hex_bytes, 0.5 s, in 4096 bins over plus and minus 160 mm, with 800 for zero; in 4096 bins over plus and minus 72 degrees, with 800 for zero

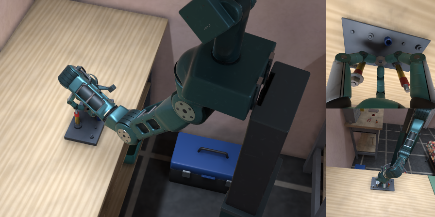R -200 1384 1189, 0 100 1, -50 1 -87, 24, tips 0 -20 136, 17 10 136, -18 10 136. Base. Camera 1432, 4 75 66, 100 -5 0

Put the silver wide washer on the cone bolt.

7E6A7D4657F47FE788F0D800800800800800800800800800800800800
